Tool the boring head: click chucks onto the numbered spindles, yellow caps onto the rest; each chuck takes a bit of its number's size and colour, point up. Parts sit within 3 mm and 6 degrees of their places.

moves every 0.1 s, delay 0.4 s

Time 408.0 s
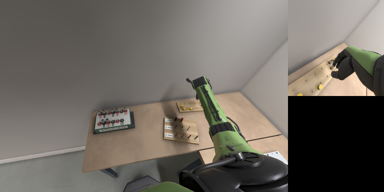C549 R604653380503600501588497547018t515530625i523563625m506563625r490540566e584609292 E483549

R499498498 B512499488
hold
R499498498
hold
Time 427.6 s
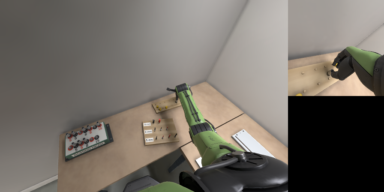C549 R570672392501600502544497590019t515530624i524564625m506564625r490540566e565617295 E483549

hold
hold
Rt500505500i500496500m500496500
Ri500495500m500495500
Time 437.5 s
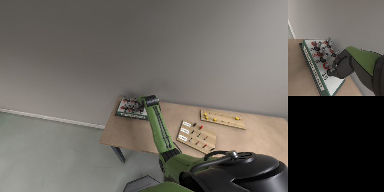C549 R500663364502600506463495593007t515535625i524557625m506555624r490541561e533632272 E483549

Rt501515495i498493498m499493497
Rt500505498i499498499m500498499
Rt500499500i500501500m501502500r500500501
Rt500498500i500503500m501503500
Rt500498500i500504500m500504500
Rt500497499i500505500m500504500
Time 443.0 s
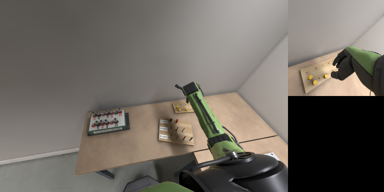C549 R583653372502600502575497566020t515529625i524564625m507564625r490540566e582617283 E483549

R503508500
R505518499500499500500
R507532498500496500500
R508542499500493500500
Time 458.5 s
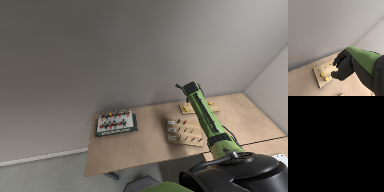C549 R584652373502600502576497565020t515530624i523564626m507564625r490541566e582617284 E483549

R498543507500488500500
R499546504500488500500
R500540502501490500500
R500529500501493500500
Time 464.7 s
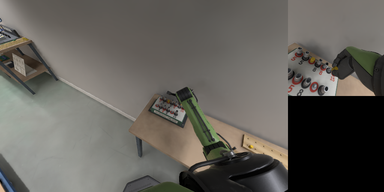C549 R568654369502600502556497583008t515535623i524557624m506560625r489543556e578622278 E483549

R501516501500497500500
R500513500500498500500
R500511500501498500500
hold
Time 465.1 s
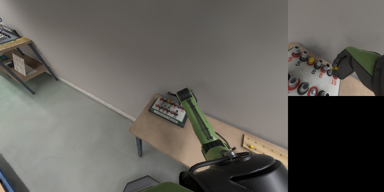C549 R570662372502600502553497585008t515535623i523557624m506559625r489543556e576623278 E483549

hold
R500500500500500500500
hold
R499501500
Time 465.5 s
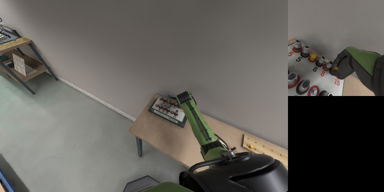C549 R570667372502600503551497586008t515535624i523557624m506559625r489543556e576623277 E483549

R500506499500499500500
R500512497500498500500
R500517496499497500500t500519493i499493497m500488494
R500520496t501521492i499491497m500486493
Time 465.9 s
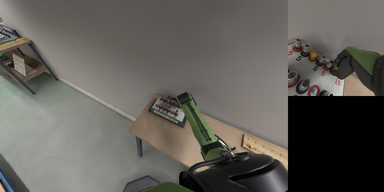C549 R570667372502600503551497586008t515535624i523557624m506559625r489543556e576623277 E483549

R501520496498499500500t503525490i498490496m500487495
R501519496
hold
hold
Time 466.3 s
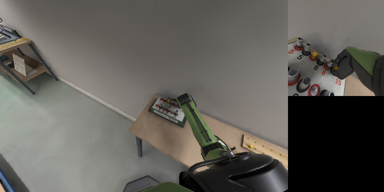C549 R570668373502600505548495588007t516536623i523556624m506560624r489543556e576624278 E483549

R502522497497500501500t502525488i498490496m499485494
R503525498497499501500t502526488i498489496
R503525498t502527487
hold
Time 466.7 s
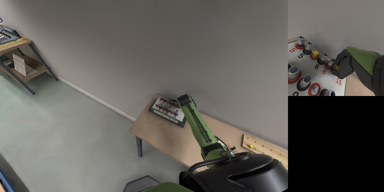C549 R570669373502600505547495588006t517537623i523556624m506560624r489543556e576624277 E483549

hold
R504516499496502501500
R504508502496504501500
R505500504497505501500
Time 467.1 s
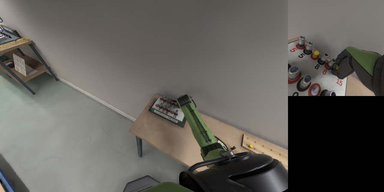C549 R570669375502600506546494589004t517537623i522553623m504559622r489543556e576624279 E483549

R505494506498504501500
R504494505
R503495505501501500500t502531486i499493497
hold
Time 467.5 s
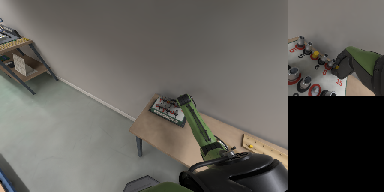C549 R570669374502600503549496587004t517536623i522552623m504558623r489543556e576624279 E483549

R503496504
R503496504t501524491i499496498m501492497
Rt500509497i500499499m500497499
Rt500499500i500501500m500501500
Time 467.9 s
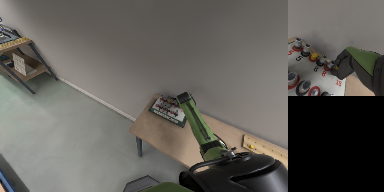C549 R571668373501600502551498586005t517534624i522551623m504556623r489543556e575623279 E483549

Rt500499500i500502500m499502500
Rt500499499i500504500m499504500
Rt500500499i500504500m499505500
R500498501m500502500
Rt499502499
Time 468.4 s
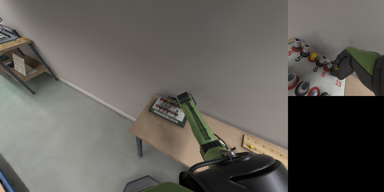C549 R571668374501600503551497586010t517530625i523552623m505556623r489543556e576623279 E483549

R500498500
R500492500500501500500t499503498
R500484500500503500500t499504498
R500472500500506500500
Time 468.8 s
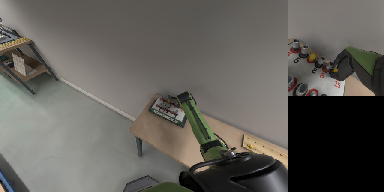C549 R571667374502600503551497586017t518526625i523556623m504560623r489543556e575623279 E483549

R501466499499508500500t499501500i500502501m500501500r500499502
R506473497499509500500t499500501i501505501m501502501r500499505
R510486495500508500500i501506502m502503502
R508495496500505500500t499500501m502503501r501499505
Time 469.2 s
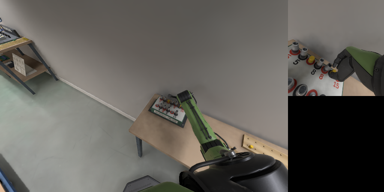C549 R571662374502600503554497584014t517529623i523557623m504560623r489543556e576622280 E483549

Ri500503501m501502501r501499505
hold
Rm500501500r500499504
Rr500499502
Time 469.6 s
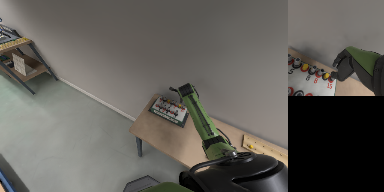C549 R574652373502600503563497577018t516529624i523562625m505562625r489542560e579620282 E483549

hold
B500500496
B498500486
B496500471
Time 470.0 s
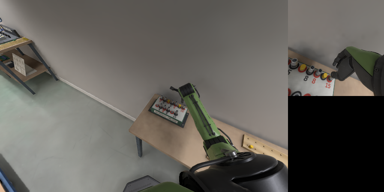C549 R574652373502600502564497577020t516529624i523564625m506564625r490540566e579620282 E483549

R501499498 B493500454
R502499498 B491501441
R502500498 B490501431
R501500499500500500500 B489501424
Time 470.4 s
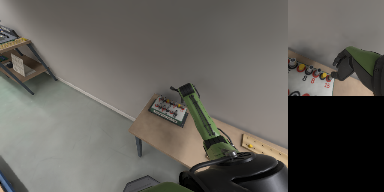C549 R574652372502600502564497577020t516529624i523564625m506564625r490540566e580620280 E483549

B488501422
B488501422
B488501425
B489501433
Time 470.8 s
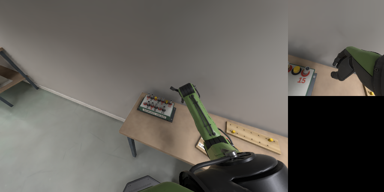C549 R575652372502600502564497577020t516529624i523564625m506564625r490540566e581620279 E483549

B491501445
B494500459
B496500475
R498500501 B500500489
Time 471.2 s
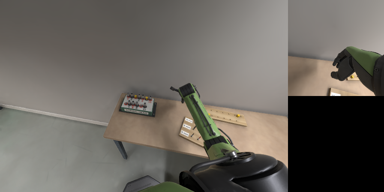C549 R574652372502600502564497577020t516529624i523564625m506564625r490540566e579620282 E483549

R498500501 B510500486
B526500471
R501501502 B540499458
B547499453
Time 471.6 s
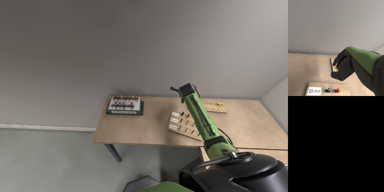C549 R574652373502600502564497577020t516529624i523564625m506564625r490540566e579620282 E483549

B545499453
B535500462
B520500477
hold
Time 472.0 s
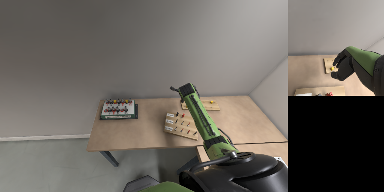C549 R574652373502600503564497577020t516529624i523564625m506564625r490540566e579620284 E483549

R500497497
hold
hold
hold
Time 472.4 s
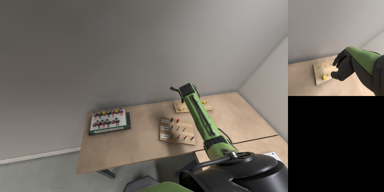C549 R574653372502600502564497577020t516529624i523564625m506564625r490540566e579620281 E483549

hold
hold
hold
hold
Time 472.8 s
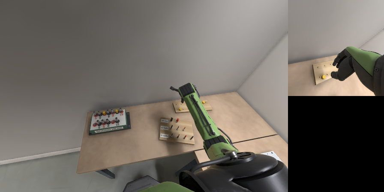C549 R574652373502600502564497577020t516529624i523564625m506564625r490540566e579620282 E483549

hold
R500508500500498500500
R499518500500496500500
R498533499500493500500
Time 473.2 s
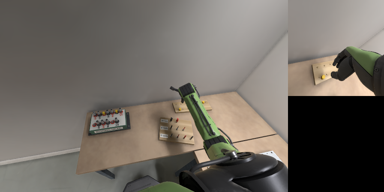C549 R574652373502600502564497577020t516529624i523564625m506564625r490540566e579620282 E483549

R499543499500491500500
R500545499500491500500
R500539500500492500500
R500529500501494500500
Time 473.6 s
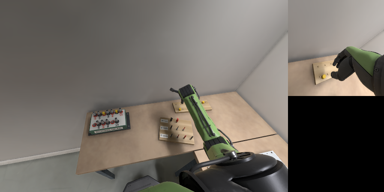C549 R574660373502600502559497580020t516529624i523564625m506564625r490540566e578621280 E483549

R499519500501496500500
hold
R500502500
R500500500500500500500
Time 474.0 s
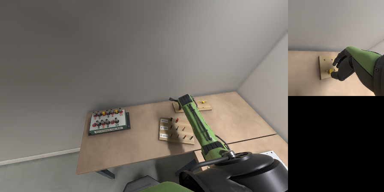C549 R574677372502600502550497587020t516529624i523564625m506564625r490540566e576624277 E483549

R500500500
Rt499504500i500497500m500497500
Ri500496500m500496500
Rt500504500i500496500m500496500
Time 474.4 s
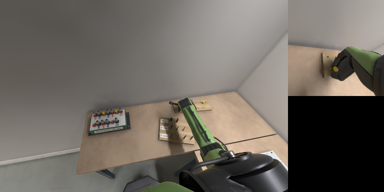C549 R574679372501600503548497588020t516529624i523564625m506564625r490540566e575624276 E483549

Rt500504500i500496500m500496500
Rt500504500i500496500m500496500
Rt501500500i500499500m501500500
Rt501510497i499496498m500496498r500500499
Rt502521492i498491496m500491495r500500497
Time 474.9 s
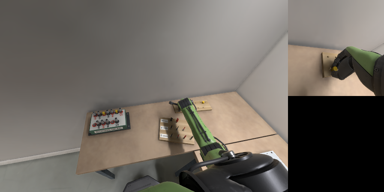C549 R574679372501600502548497588012t515533624i523560625m506560625r490540566e575624276 E483549

R500499500t503528488i498487495m499487494
R500494500500501500500t503526489r500500497
R500487500500502500500i498487495m499487494r500500497
R500477500500505500500
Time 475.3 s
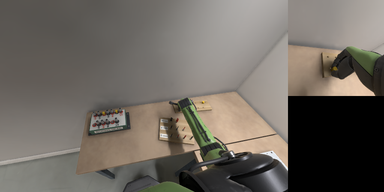C549 R574679372501600502548497588009t515535624i523558625m506559625r490540565e575624276 E483549

R499467500500506500500t504524490r500500497
R495460502500506500500r500500497
R490458505500504500500
R481465511500498500500i497487495r500501498
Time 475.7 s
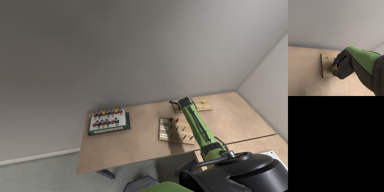C549 R574673372502600503551497586007t514536623i524558625m506559625r490540561e576623277 E483549

R473476515499492500500
R475488513499491500500
R482496509500493500500r500501499
R491500505500496500500
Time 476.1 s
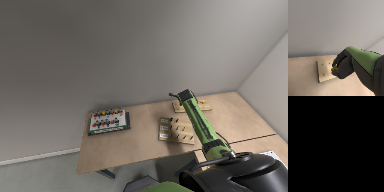C549 R571658374502600503556496583007t515536623i524558625m506559625r490540558e576621282 E483549

hold
R500500500t505524490r499501499
hold
B499500501
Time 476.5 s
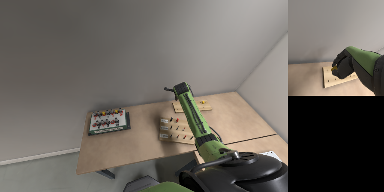C549 R562654379501600502546497589007t515536623i524558625m506559625r490542557e570622286 E483549

B492500510
B479500527
R499499498 B465499546
R499497496501499500500 B455497561
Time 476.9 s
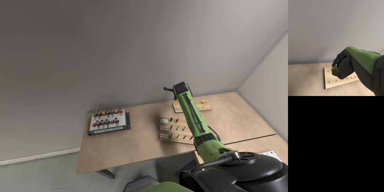C549 R562654379501600502546497589007t515536624i524558625m506559625r489543556e570622286 E483549

R499497497 B450497567
B450497565
B456497558
B466498546
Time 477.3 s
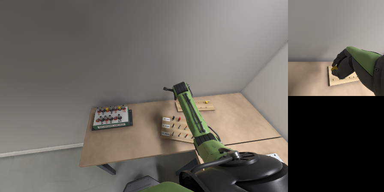C549 R561654379501600502546498589007t515536624i524558625m506559625r489543556e569622284 E483549

B479499527
B493499511
R500502502 B501499510
B504499521
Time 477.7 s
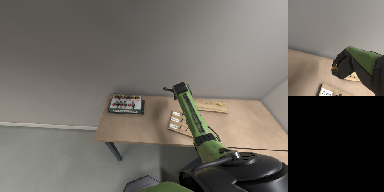C549 R561653380501600503545497589007t515536624i524558625m506559625r489543556e569622286 E483549

B504499537
R498498499 B505499549
B506499559
B507499568
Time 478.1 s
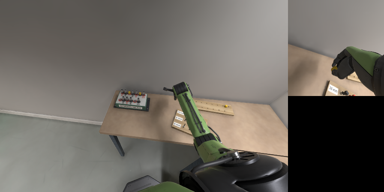C549 R562654379501600503545497589007t515536624i524558625m506559625r489543556e570622285 E483549

R499501502 B508500574
B508500577
B508500577
B507500574
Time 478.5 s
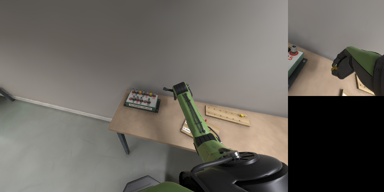C549 R561654379501600503545497589007t515536624i524558625m506559625r489543556e568622288 E483549

B507500568
B506500560
B506499550
R501500499 B504499538
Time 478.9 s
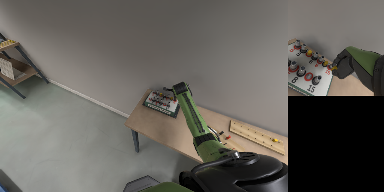C549 R561654379501600503545497589007t516536624i524558625m506559625r489543556e568622288 E483549

B503499525
B501499511
R501499499
R501500499
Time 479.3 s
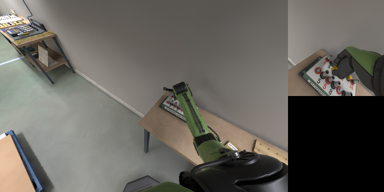C549 R561654379501600502545497589007t516536624i524558625m506559625r489543556e569622286 E483549

hold
hold
hold
R499509500500499500500 B500500500
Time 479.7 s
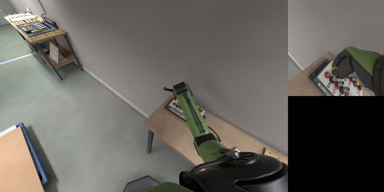C549 R562654379502600503545497589007t516536624i524558625m506558625r489543556e570622286 E483549

R500519500500497500500
R500524500500497500500i497486494
R500522500500497500500
R500519500500497500500
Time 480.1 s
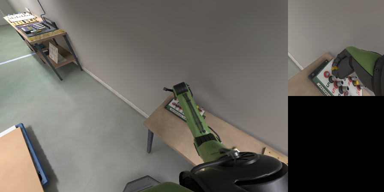C549 R562654379502600503545497589007t516536624i524558625m506558625r489543556e570622285 E483549

R500515499
R500508499500499500500
hold
hold
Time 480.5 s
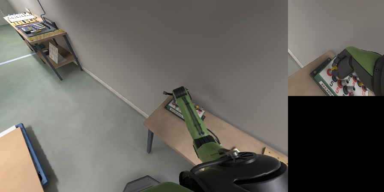C549 R562664379502600503541497591007t516536624i525558625m506558625r489543556e569623283 E483549

R500507499500499500500
R500513497500498500500
R500518496500498500500
R500523495499498500500
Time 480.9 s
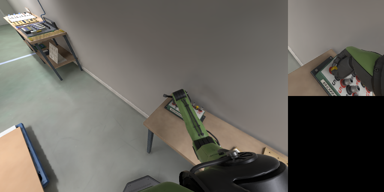C549 R562667379501600503539497592007t516536624i525557625m506558625r489543556e569624283 E483549

R500523495t503525489i497488496
hold
hold
R501523498t503526488i496485494m499486494
